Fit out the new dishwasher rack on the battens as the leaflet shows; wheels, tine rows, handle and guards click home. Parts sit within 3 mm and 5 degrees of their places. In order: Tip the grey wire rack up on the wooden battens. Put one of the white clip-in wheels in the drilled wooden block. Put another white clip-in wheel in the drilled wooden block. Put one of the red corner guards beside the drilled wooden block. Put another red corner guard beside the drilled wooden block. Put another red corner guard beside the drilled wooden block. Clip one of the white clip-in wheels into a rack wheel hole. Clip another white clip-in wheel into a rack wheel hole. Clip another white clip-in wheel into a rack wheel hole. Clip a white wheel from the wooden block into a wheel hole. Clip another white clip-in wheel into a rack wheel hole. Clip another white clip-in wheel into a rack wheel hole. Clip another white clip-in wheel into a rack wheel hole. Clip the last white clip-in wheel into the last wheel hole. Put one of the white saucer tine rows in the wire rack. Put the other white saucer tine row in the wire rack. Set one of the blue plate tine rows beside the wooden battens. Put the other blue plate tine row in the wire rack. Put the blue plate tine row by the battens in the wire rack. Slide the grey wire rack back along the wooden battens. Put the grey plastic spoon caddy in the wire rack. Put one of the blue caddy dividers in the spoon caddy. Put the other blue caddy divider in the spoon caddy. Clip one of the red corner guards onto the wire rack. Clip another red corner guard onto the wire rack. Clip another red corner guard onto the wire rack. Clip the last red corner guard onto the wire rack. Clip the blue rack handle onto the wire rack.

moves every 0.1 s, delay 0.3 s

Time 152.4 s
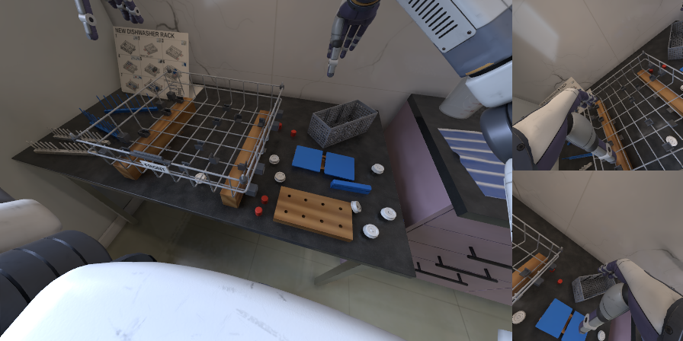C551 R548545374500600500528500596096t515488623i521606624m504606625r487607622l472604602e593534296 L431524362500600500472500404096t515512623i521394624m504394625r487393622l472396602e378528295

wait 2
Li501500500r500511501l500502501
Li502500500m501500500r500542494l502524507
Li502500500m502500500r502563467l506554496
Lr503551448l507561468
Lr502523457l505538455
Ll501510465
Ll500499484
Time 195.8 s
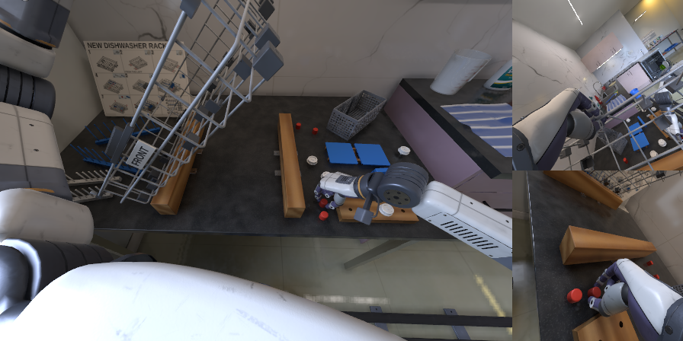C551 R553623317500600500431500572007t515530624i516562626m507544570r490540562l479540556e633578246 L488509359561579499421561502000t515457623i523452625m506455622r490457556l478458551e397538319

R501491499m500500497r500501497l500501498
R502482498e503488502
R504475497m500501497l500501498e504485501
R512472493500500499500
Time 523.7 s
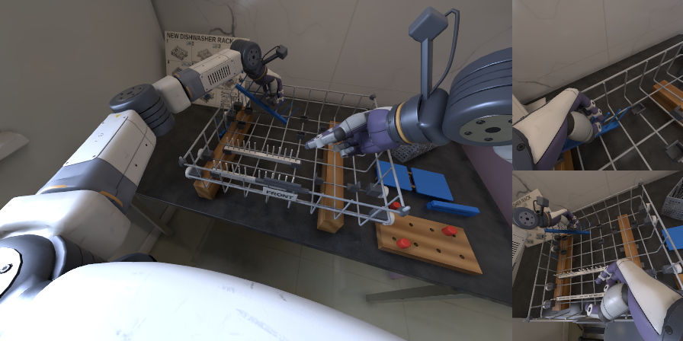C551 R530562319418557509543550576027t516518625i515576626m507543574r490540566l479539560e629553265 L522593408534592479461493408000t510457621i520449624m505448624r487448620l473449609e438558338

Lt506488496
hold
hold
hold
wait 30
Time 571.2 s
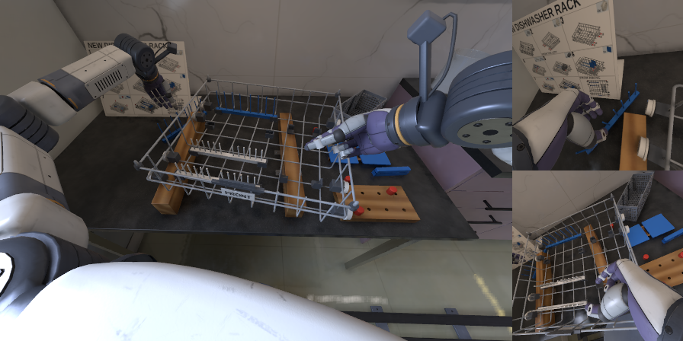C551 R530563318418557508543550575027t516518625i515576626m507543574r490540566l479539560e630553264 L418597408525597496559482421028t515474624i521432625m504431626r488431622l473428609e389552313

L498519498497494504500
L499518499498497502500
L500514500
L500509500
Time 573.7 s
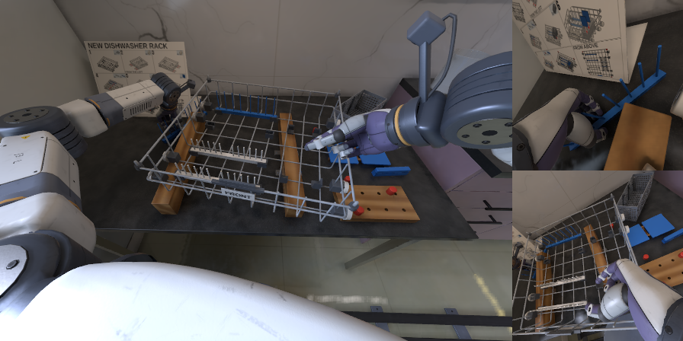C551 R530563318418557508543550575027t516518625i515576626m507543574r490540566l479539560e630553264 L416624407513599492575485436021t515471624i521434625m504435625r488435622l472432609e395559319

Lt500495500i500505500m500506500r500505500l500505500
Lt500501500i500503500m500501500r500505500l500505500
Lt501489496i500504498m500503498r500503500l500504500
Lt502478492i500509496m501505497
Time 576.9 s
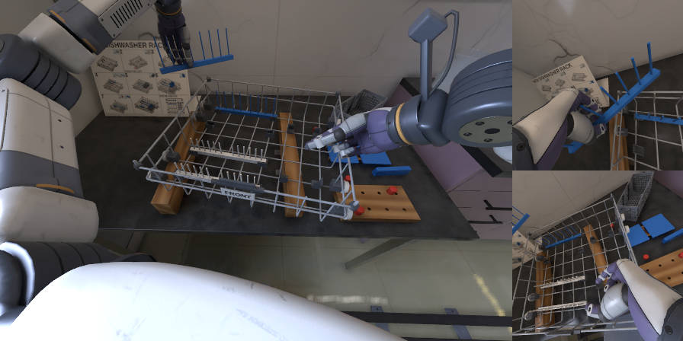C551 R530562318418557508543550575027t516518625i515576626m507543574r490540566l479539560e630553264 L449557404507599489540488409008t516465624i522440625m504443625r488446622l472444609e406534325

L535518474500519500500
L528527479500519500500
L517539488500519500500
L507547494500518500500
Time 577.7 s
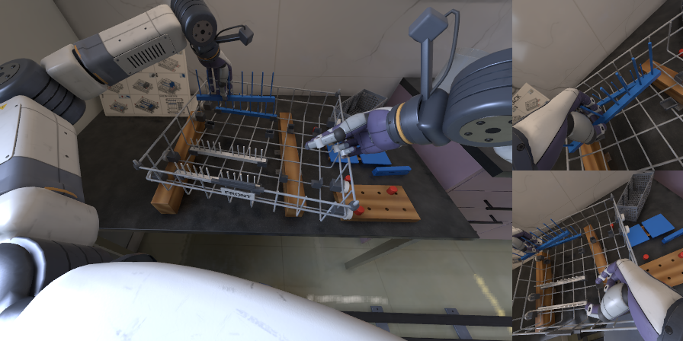C551 R530562318418557508543550575027t516518625i515576626m507543574r490540566l479539560e630553264 L476577385498599489484489402008t516465624i522440625m504442625r488446622l472444609e402543324

L500517500
L500510500
L500503500
hold
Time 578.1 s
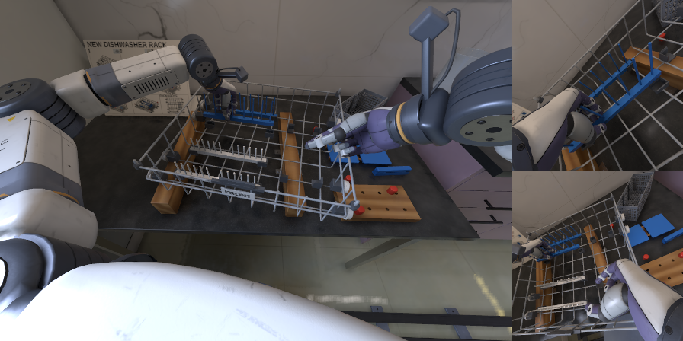C551 R530562318418557508543550575027t516518625i515576626m507543574r490540566l479539560e630553264 L476592384496599490469490405008t516465624i522440625m504442625r488446622l472444609e399549322

hold
L500501500500501499500
L500502499501501498500
L500504499501502498500
L500504499501503498500
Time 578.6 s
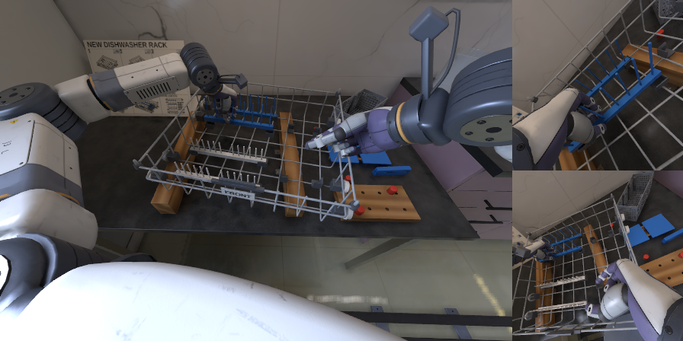C551 R530562318418557508543550575027t516518625i515576626m507543574r490540566l479539560e630553264 L476596384496600491468490406008t515465624i522440625m504442625r487446622l472444609e399550322

L499505500501502498500
L500506500
L500507500
L500507500
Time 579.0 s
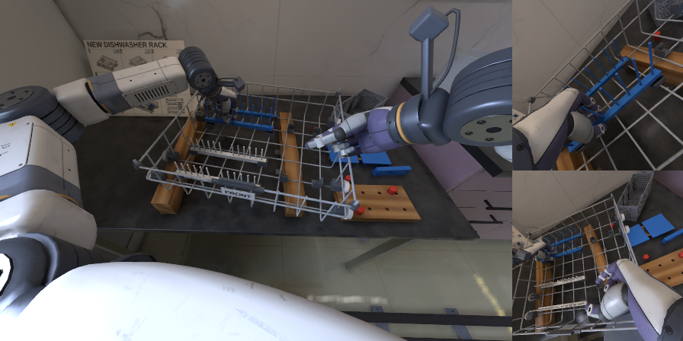C551 R530562318418557508543550575027t516518625i515576626m507543574r490540566l479539560e630553264 L476597384498600492465492407008t515465624i522440625m504442625r487446622l472444609e397551321

L500507500
L500507500
L500506500
L500504500
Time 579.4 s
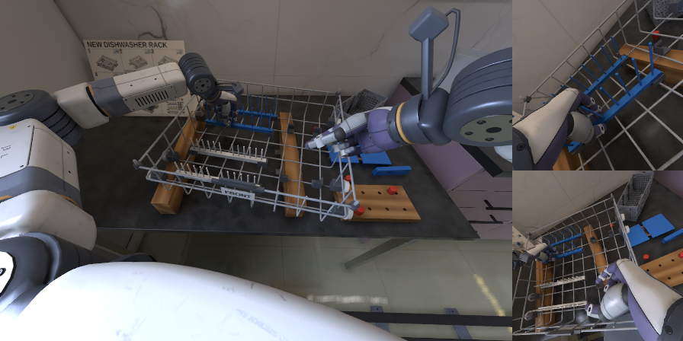C551 R530562318418557508543550575027t516518625i515576626m507543574r490540566l479539560e630553264 L476600384500600493464493407008t515465624i522440625m504442625r487446622l472444609e397553320

hold
Lr501506497
hold
hold
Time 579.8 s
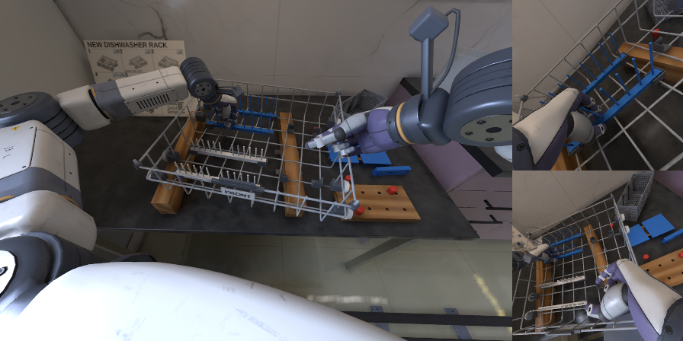C551 R530562318418557509543550575027t516518625i515576626m507543574r490540566l479539560e630553264 L476602384500600493464493407008t515465624i522440625m504442625r487446622l472444609e397553320

Lt501462480i498523489m501511495r501507497
Lt505453469i498529484m501514492r502509496
Lt505452468m501515492
L499504500t505451467i500530484m500516492l500501500
L499506500
L499508500r501508496
L499511500499500500500
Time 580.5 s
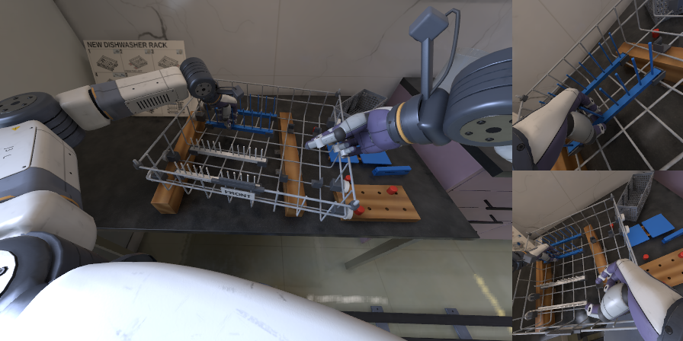C551 R530562318418557508543550575027t516518625i515576626m507543574r490540566l479539560e630553264 L476602384500600493464493407007t515464624i520441625m505443625r488446621l472444609e396554320

L499515500
L499518500
L499520500t509450465i500529485r501506498
L498521500
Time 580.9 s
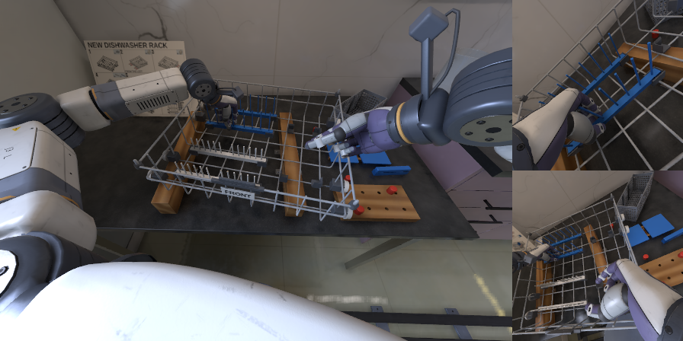C551 R530562318418557509543550575027t516518625i515576626m507543574r490540566l479539560e630553264 L476602384501600494464494407007t515464624i520441625m500444625r488446621l472445609e396554321

L498522500
hold
L499520500
L499514500
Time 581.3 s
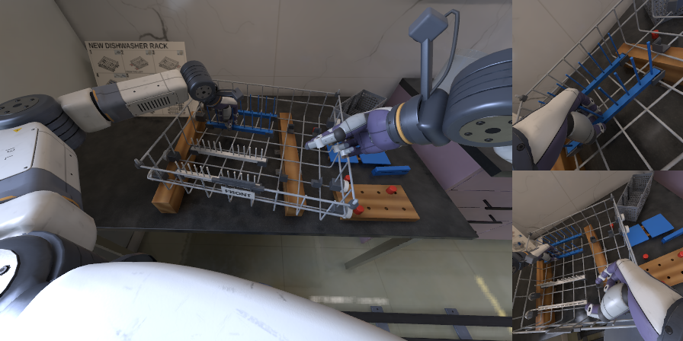C551 R530562319418557509543550576027t516518625i515576626m507543574r490540566l479539560e630553265 L476603385501600495463496407006t515464624i520441625m500444624r488446621l472445609e396555321

L499508500
L499502500
L499498500
L499496500
L499495500
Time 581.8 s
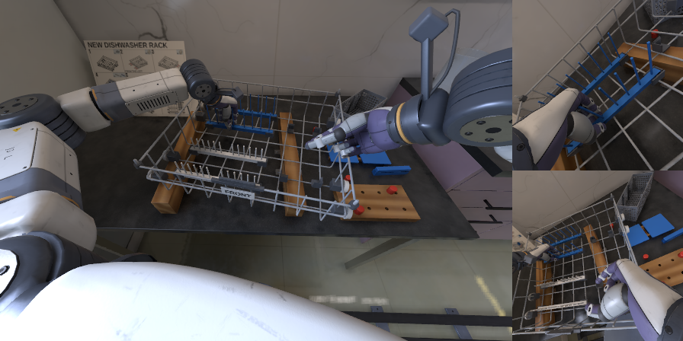C551 R530562318418557509543550575027t516518625i515576626m507543574r490540566l479539560e630553264 L476602384500600494463494407006t516464624i520441625m500444625r488446621l472445609e396554320

hold
L499495500
hold
hold
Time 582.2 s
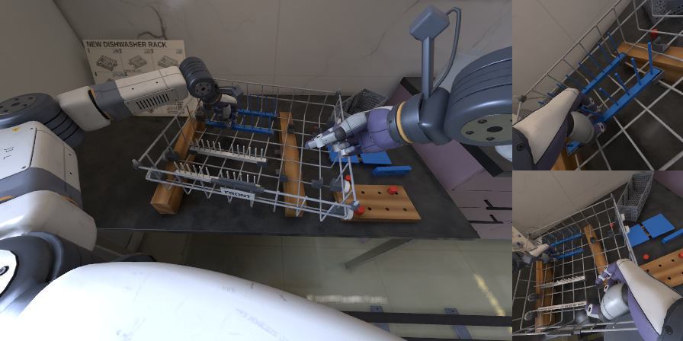C551 R530562318418557508543550575027t516518625i515576626m507543574r490540566l479539560e630553263 L476602384500600492463493407007t516464624i520441625m500444625r488446622l472445609e396554320

L500497500t505459477i500523490m504513494r500505498
L500499500t501485495i500508498m502504499r500502499
L500500500t500501500i500499500m499499500r500499500l500499500
Lt500503500i499497500m498497500r500497500l500496500
Lt500504499i499495499m498495499r500495500l500494500
Lt500507500i500491500m500491500r500492500l500492500
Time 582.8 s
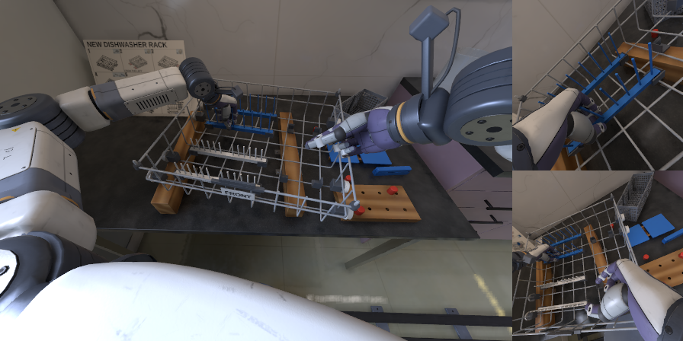C551 R530562318418557508543550575027t516518625i515576626m507543574r490540566l479539560e630553264 L476602384500600493463493407007t516464624i520441625m502443625r487446622l472445609e396554320

Lt499505500i501495500m502494500l500491500
Li502500500r500494500l500493500
Lt499500500i501503500m503500500
hold
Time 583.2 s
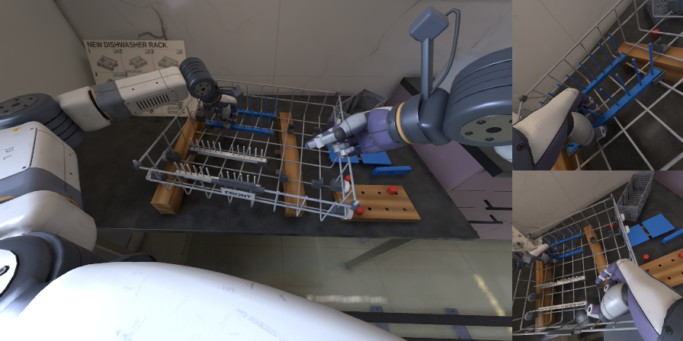C551 R530562318418557508543550575027t516518625i515576626m507543574r490540566l479539560e630553264 L476602384500600493464493407018t516470624i519435625m500438625r487441622l472439609e396554320

L500499500l501499500
L500496500
L500490500e501493501
L500483500e501490501
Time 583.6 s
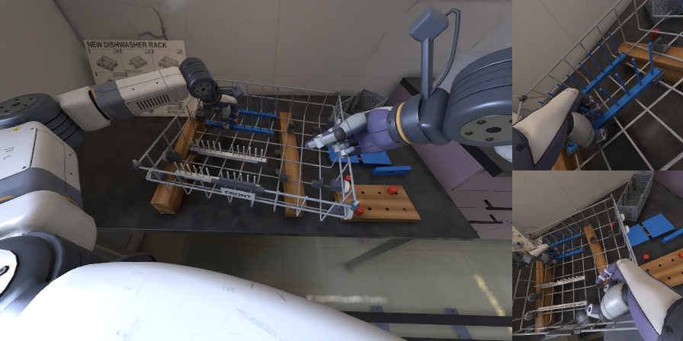C551 R530562318418557508543550575027t516518625i515576626m507543574r490540566l479539560e630553264 L476602384500600492464493407023t515473624i521435625m503435625r487435622l472432609e396554320

L500476500
L500470500
L500467500
L500466500
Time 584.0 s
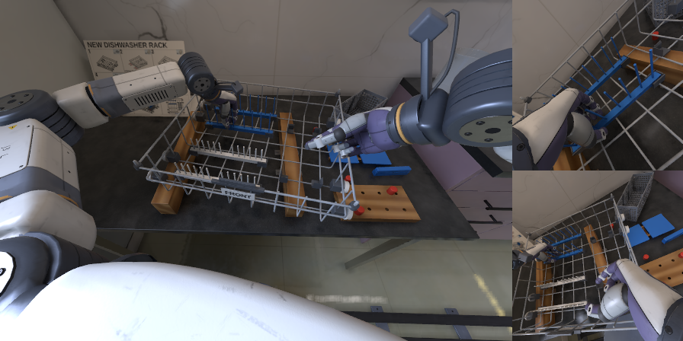C551 R530562318418557508543550575027t516518625i515576626m507543574r490540566l479539560e630553264 L476598384500600492464493407022t515472624i521435625m504435625r487435622l473432609e396552320

L500471499
L500480499
L501489500
L500496501
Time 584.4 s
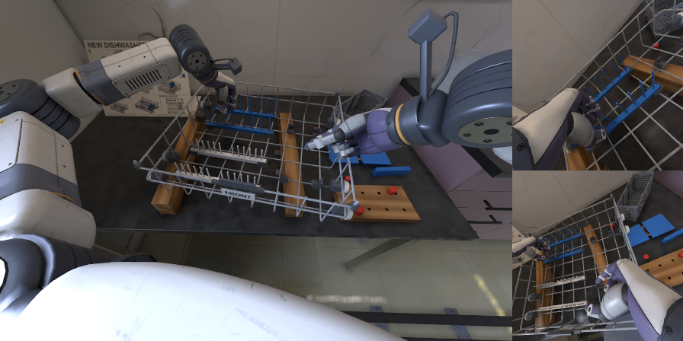C551 R530563318418557508543550575027t516518625i515576626m507543574r490540566l479539560e630553264 L476585384500600493464493407022t515472624i521435625m504435625r487435622l473432609e397548321

hold
hold
hold
hold
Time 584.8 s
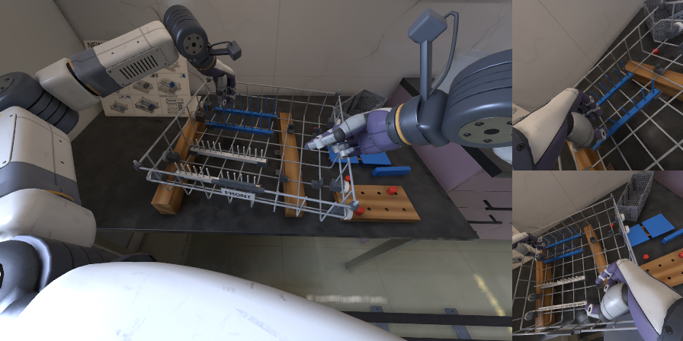C551 R530563318418557508543550575027t516518625i515576626m507543574r490540566l479539560e630553264 L476579384500600492464493407022t515472624i521435625m504435625r487435622l473432609e398546321

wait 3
Lt500501501i500498501
Lt500509502i501488502m500493501r501504497l500501500
L500500501t500523502i502474502m501480503r502518485l503513495
Lt500533499i503467499m502468501r502526465l506526480
L500500500t500530497i502475498m502468499r502520456l506527461
Li501485497m502478498r501507466l502514461
